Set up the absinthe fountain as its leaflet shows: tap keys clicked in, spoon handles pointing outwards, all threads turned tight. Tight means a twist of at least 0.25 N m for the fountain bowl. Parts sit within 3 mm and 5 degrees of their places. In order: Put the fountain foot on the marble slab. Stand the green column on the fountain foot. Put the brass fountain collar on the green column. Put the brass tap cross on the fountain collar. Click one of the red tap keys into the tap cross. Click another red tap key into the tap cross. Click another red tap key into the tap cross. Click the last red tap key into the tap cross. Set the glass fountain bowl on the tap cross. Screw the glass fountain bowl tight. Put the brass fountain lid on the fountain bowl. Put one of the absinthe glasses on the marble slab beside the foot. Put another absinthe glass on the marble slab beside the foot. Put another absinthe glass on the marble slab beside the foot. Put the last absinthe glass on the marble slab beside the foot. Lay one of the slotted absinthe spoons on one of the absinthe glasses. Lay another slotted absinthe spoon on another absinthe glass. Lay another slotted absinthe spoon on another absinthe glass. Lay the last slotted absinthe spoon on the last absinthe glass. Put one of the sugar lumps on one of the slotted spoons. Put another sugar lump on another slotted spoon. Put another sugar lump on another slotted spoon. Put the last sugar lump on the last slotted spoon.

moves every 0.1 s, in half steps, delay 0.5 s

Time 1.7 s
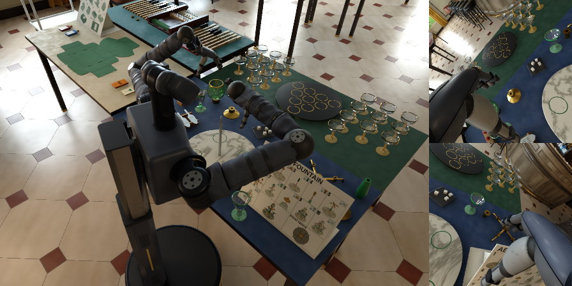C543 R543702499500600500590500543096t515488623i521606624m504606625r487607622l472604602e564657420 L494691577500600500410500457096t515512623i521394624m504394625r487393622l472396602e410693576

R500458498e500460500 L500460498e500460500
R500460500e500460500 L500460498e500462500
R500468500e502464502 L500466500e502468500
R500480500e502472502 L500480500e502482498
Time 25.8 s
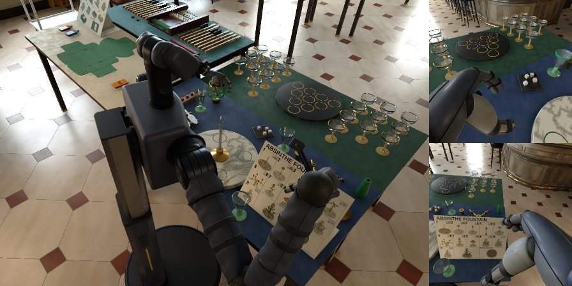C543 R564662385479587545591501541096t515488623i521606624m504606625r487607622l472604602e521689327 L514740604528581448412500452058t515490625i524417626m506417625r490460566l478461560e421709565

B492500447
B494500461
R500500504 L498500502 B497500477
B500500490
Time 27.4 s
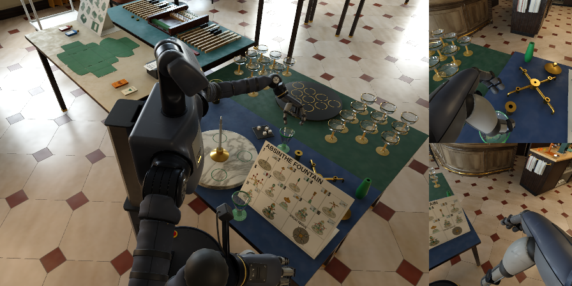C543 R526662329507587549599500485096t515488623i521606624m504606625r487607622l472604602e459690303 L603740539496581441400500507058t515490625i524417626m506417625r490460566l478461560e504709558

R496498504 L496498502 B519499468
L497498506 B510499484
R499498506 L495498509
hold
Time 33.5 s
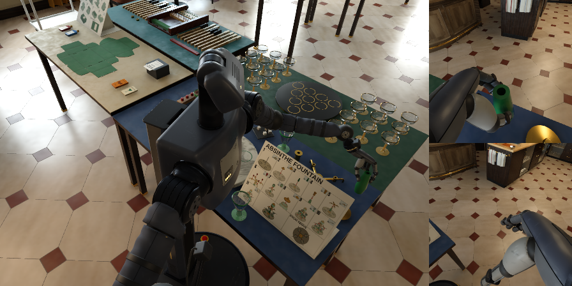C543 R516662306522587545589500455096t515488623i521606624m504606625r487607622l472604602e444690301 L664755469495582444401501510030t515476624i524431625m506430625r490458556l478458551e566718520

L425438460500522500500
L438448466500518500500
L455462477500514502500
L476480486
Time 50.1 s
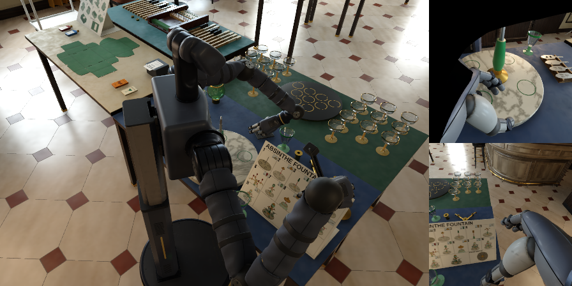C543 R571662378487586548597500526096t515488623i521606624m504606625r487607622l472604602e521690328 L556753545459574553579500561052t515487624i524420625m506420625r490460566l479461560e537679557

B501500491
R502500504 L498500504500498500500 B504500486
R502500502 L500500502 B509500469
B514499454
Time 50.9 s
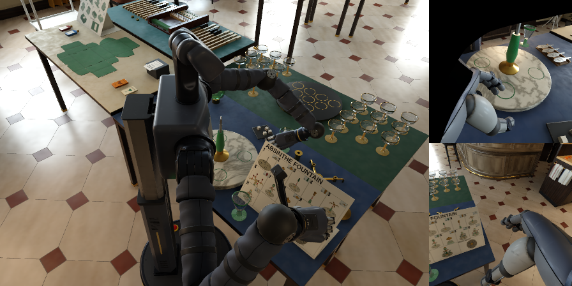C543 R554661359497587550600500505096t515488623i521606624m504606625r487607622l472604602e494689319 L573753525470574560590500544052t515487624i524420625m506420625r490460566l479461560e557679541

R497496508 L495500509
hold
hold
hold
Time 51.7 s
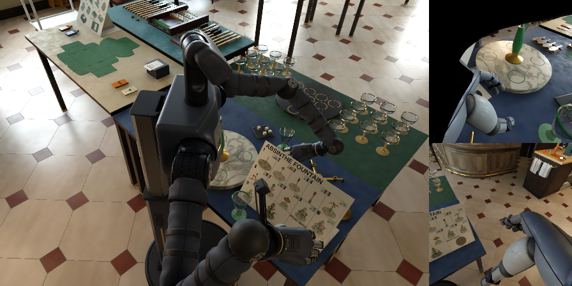C543 R545661347505587550599500489096t515488623i521606624m504606625r487607622l472604602e480689317 L590753508480574564596500530052t515487624i524420625m506420625r490460566l479461560e577679526

L514522515502526500500
L520534522502540502500
L525542525502550500500
L526546531504554500500
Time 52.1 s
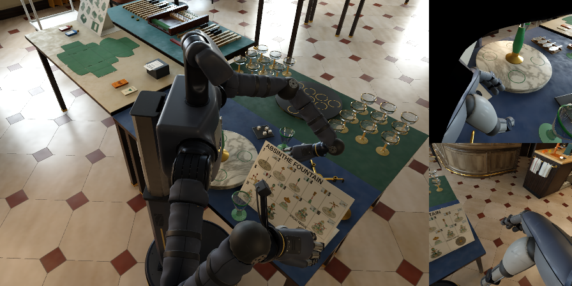C543 R545662346505587550599500489096t515488623i521606624m504606625r487607622l472604602e480689317 L591753507480574564596500530052t515487624i524420625m506420625r490460566l479461560e577679526

L524546532504556500500e502508480
L524544532504556500500
L525542529502554498500
L521536526502544498500
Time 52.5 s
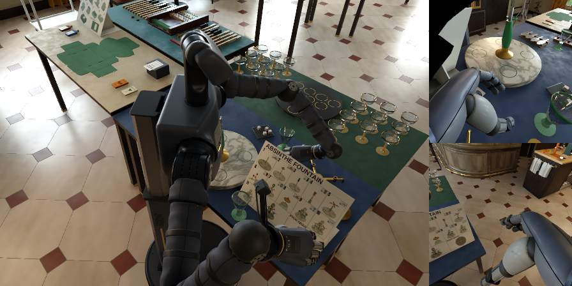C543 R545662346505587550599500489096t515488623i521606624m504606625r487607622l472604602e480689317 L594757510491574567599501512052t515487624i524420625m506420625r490460566l479461560e577681522

L516526522502532498500
L507516513500518500500
hold
hold
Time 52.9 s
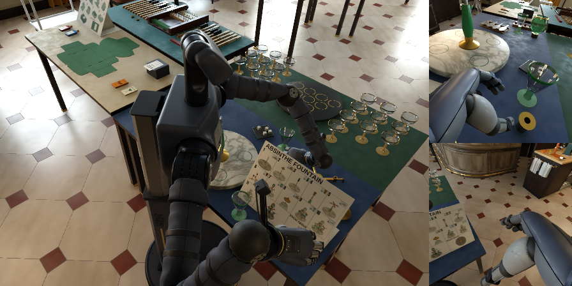C543 R545662346505587550599500489096t515488623i521606624m504606625r487607622l472604602e480689317 L600767517519572567596501472052t515487624i524420625m506420625r490460566l479461560e577683518

hold
L507512507
L514528515500500498500e490530501
L516544522e486544500
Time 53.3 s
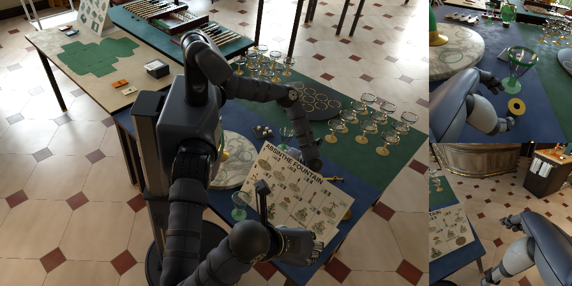C543 R545662346505587550599500489096t515488623i521606624m504606625r487607622l472604602e480689317 L604773522536571561586500449052t515487624i524420625m506420625r490460566l479461560e577685519

L519550528e483548496
L517542524e483544496
L510530519t500496500i500504500m500504500
L505518510t500488500i500512500m500512500
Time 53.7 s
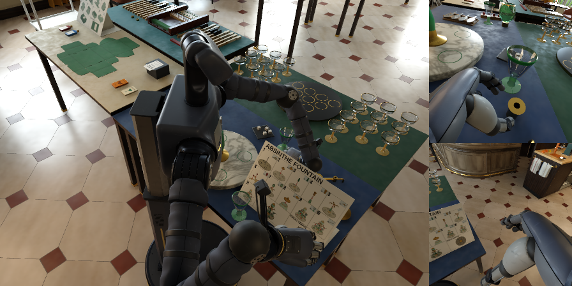C543 R545662346505587550599500489096t515488623i521606624m504606625r487607622l472604602e480689317 L605774522536571561586500449052t515487624i524420625m506420625r490460566l479461560e577685519

L502508504t500488500m500512500
Lt500489500i500512500m500512500
Lt500490500i500511500m500512500
Lt500490500i500502500m500505500
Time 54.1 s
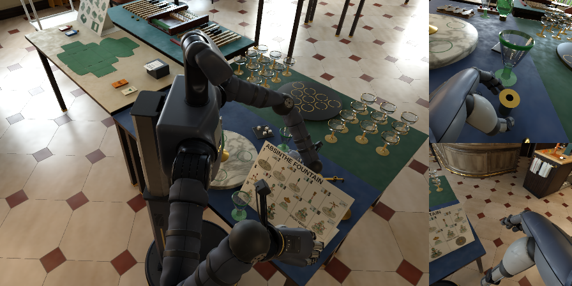C543 R545662346505587550599500489096t515488623i521606624m504606625r487607622l472604602e480689317 L609784527536571561586500449052t515487624i524420625m506420625r490460566l479461560e573695518

Lt500499499i500501499m500501499
Lt500493498i499503499m500502498r500500499l500500499
Lt501489496i499507498m500506497r500500497l500500497
Lt501486496i499507498m500507497l501500497
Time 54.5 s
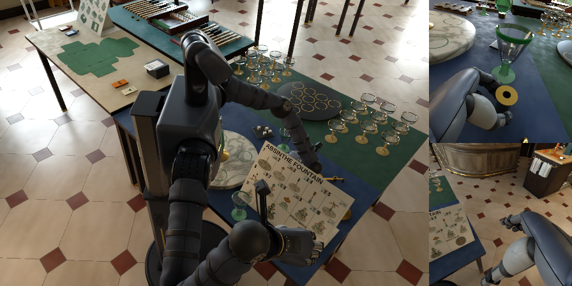C543 R545662346505587550599500489096t515488623i521606624m504606625r487607622l472604602e480689317 L609786529537571561586500449028t515475624i524432625m506432625r490460566l479461560e572698518

Lt501485496i499508498m500508498r500500497
Lr500500497l501499498
Ll500500498
Lm499507497r500500497l500500498
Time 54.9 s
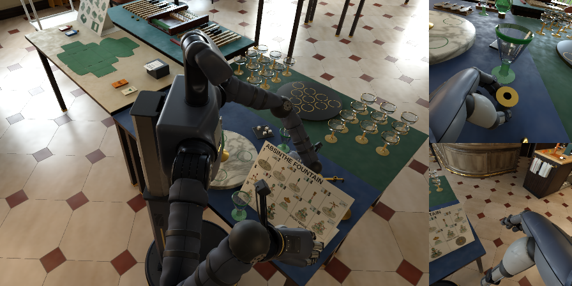C543 R545662346505587550599500489096t515488623i521606624m504606625r487607622l472604602e480689317 L610786529537571560586500448023t515473625i524435625m506435625r490460566l479461560e572697518

L500498500r500499497l500500498
L500492500
L500482500t502485496r500499497l500499498
L500468500
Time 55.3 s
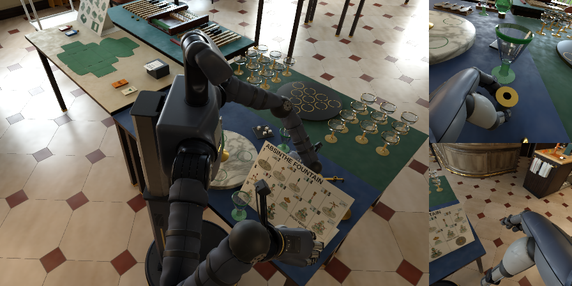C543 R545662346505587550599500489096t515488623i521606624m504606625r487607622l472604602e480689317 L609786529537571560586500449021t515472624i524436625m507436626r490460562l479460556e572697518

L498458502
L500460502r500499499l500499499
L498470500
L498484498
L500494500r499499499l500500499
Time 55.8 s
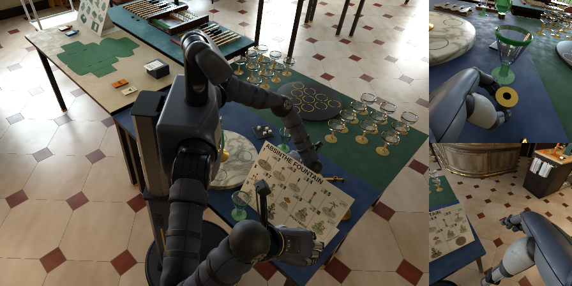C543 R545662346505587550599500489096t515488623i521606624m504606625r487607622l472604602e480689317 L610784528537571560586500448021t515472624i524436625m506436625r490459558l478460553e573695520

hold
hold
L491482493500488500500
L482460484500476500500
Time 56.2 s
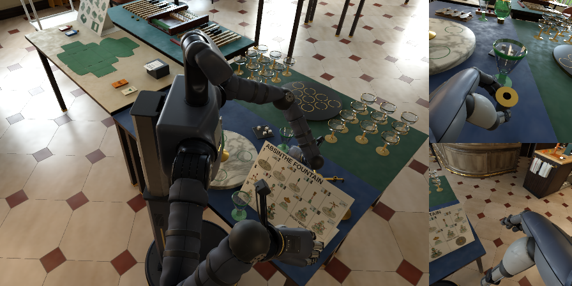C543 R545662346505587550599500489096t515488623i521606624m504606625r487607622l472604602e480689317 L609777529537571560586500448021t515472624i524436625m506436625r490458556l478459552e574690523

L475440475500464500500
L469432471500458500500
L473438473500462500500e505472510
L478452482500470502500e505478506
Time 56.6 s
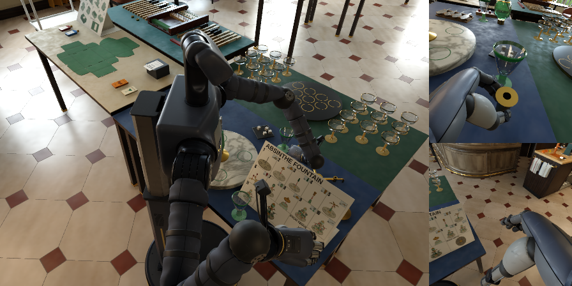C543 R545662346505587550599500489096t515488623i521606624m504606625r487607622l472604602e480689317 L609775528535571562587500451021t515472624i524436625m506436625r489458556l478459551e574689524

L489474491500482502500
L496492496500494500500
hold
hold
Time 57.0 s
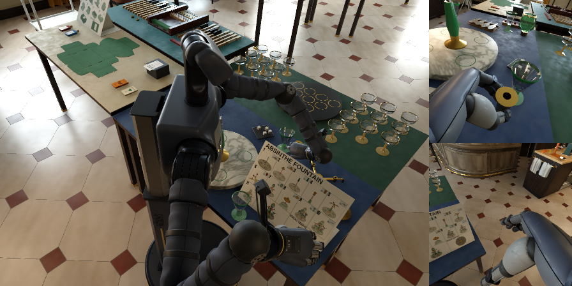C543 R545662346505587550599500489096t515488623i521606624m504606625r487607622l472604602e480689317 L603763523519571568596499474021t515472624i524436625m506436625r489458556l478459551e575685526

hold
Le505488493
Le510476485
Le512468479
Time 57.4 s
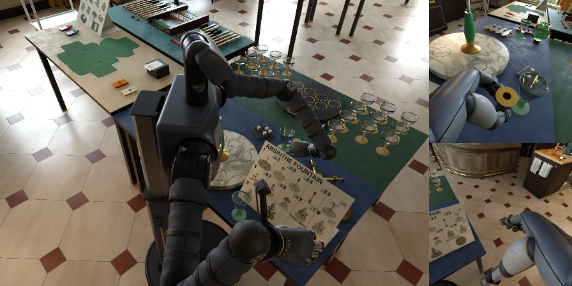C543 R545662346505587550599500489096t515488623i521606624m504606625r487607622l472604602e480689317 L600759522511571570599500484021t515472624i524436625m506436625r489458556l478459551e576682527

Le510470479
Le508476481
hold
hold
hold
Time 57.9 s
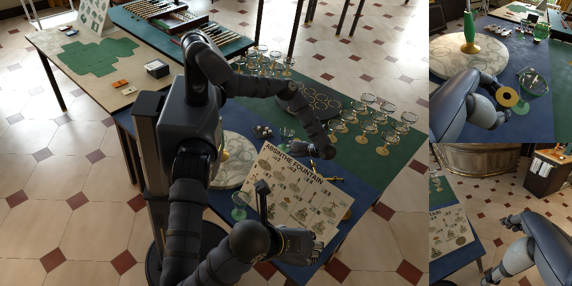C543 R545662346505587550599500489096t515488623i521606624m504606625r487607622l472604602e480689317 L600759522512571570599500484021t515472624i524436625m506436625r489458556l478459551e577680525

L485478492500488500500
L468452479500476500500
L450424467500466500500
L439408460500458500500e494448541
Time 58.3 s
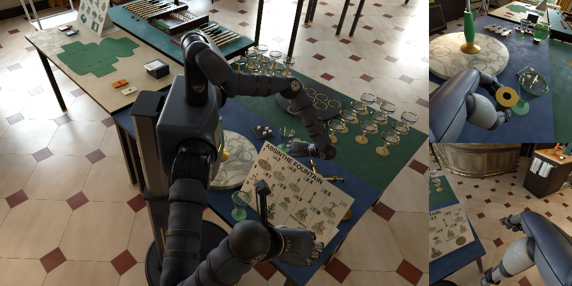C543 R545662346505587550599500489096t515488623i521606624m504606625r487607622l472604602e480689317 L601758521512571570599500484021t515472624i524436625m506436625r489458556l478459551e578675521

L435400457500452500500e491444545
Re500498500 L433400455500450502500e485446548
L433400457498450502500e480448552
L433400459498450502500e476446553
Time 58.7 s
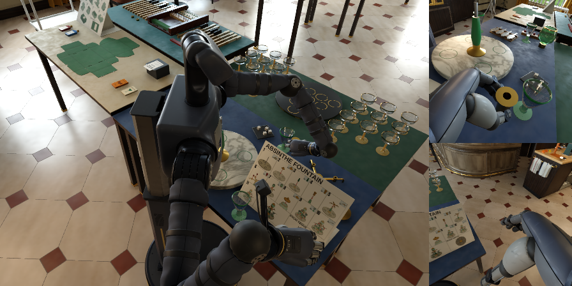C543 R546662346505587550599500489096t515488623i521606624m504606625r487607622l472604602e480689317 L597754519506571570600500492021t515472624i524436625m506436625r489458556l478459551e578673524

L433400459500450502500
L433402459500452502500
L444418466500460500500
L459440474500470500500
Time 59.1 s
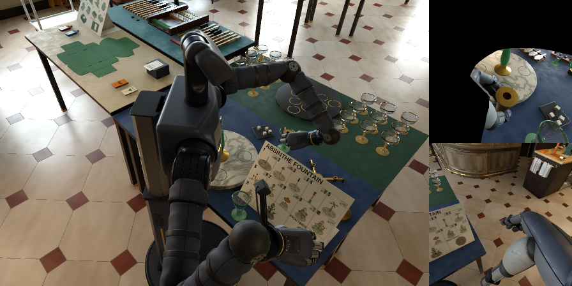C543 R545662346505587550599500489096t515488623i521606624m504606625r487607622l472604602e480689317 L581731509480571567596500529021t515472624i524436625m506436625r489458556l478459551e575658536

L478468486500482502500
L493488495
Le500494498
hold
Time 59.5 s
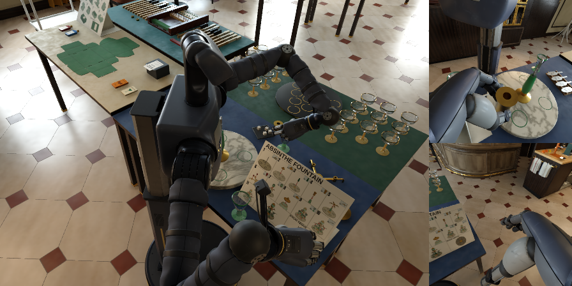C543 R545662346505587550599500489096t515488623i521606624m504606625r487607622l472604602e480689317 L568712501460571558582500557021t515472624i524436625m506436625r489458556l478459551e570650545

hold
B500500501
B500500506
B500500515
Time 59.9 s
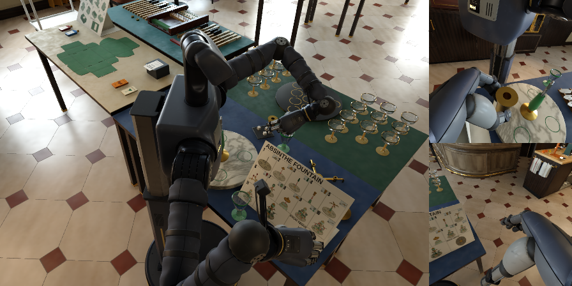C543 R545662346505587550599500489096t515488623i521606624m504606625r487607622l472604602e480689317 L562704497452571552574500568021t515472624i524436625m506436625r489458556l478459551e567647550

B500500527
B500500537
R502498504 L498500504 B500500547
B500500556
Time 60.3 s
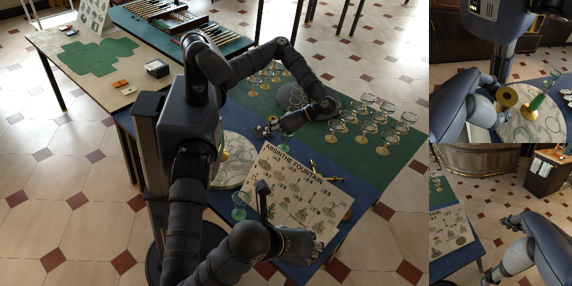C543 R545662346505587550599500489096t515488623i521606624m504606625r487607622l472604602e480689317 L562704497452571551573500568021t515472624i524436625m506436625r489458556l478459551e567647550

R500500502 B500500564
B500500569
R500500502 B500500574
B500500577
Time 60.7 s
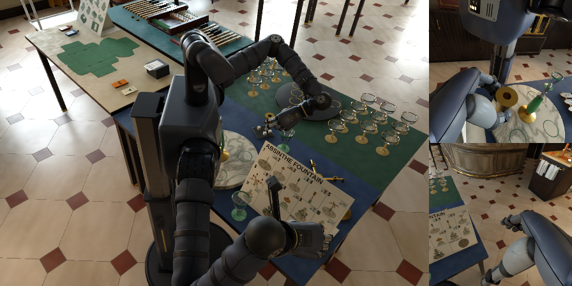C543 R553662351502586550600500496096t515488623i521606624m504606625r487607622l472604602e489689317 L558704503448571548568500573021t515472624i524436625m506436625r489458556l478459551e559647556

B499500580
B499500580
B500500579
B500500576
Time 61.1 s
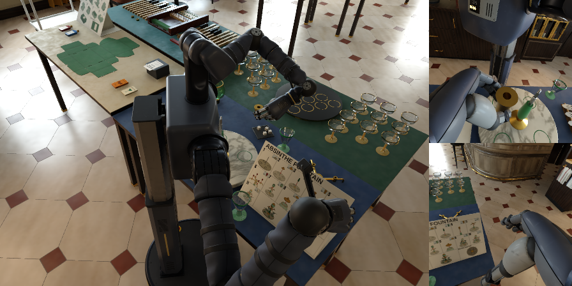C543 R571662368492587550599500515096t515488623i521606624m504606625r487607622l472604602e514689322 L547704518440571538554500584021t515472624i524436625m506436625r489458556l478459551e539647570

L500500500 B500500572
B500500566
B500500558
B499500550
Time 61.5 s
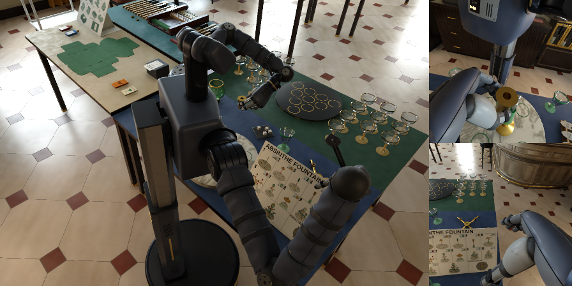C543 R588662393481587546593500538096t515488623i521606624m504606625r487607622l472604602e544689335 L530704533433571522532501595021t515472624i524436625m506436625r489458556l478459551e509647582

B499500541
R500500496 B500500531
R500500496 L502498498 B500500520
B500500509
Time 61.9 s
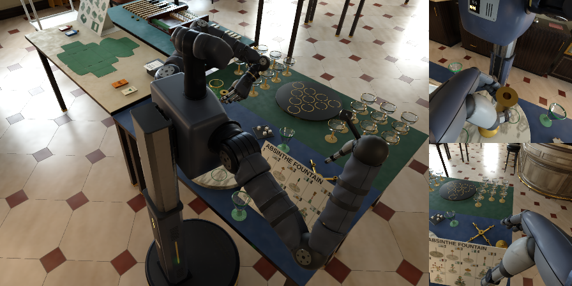C543 R598662419471587541582501557096t515488623i521606624m504606625r487607622l472604602e568689353 L511704544430571507511501599021t515472624i524436625m506436625r489458556l478459551e480647587

R500500496 L504498498
L502498498
R500500498
hold
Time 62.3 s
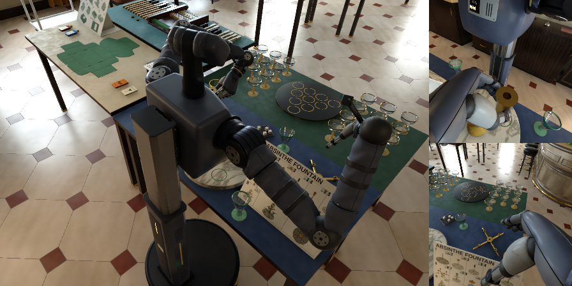C543 R601661435466587537574500567096t515488623i521606624m504606625r487607622l472604602e579689366 L499704547430571498498501600021t515472624i524436625m506436625r489458556l478459551e463647586

hold
L506504485500488500500
L516510466500472500500
L526516447500458500500e479530508
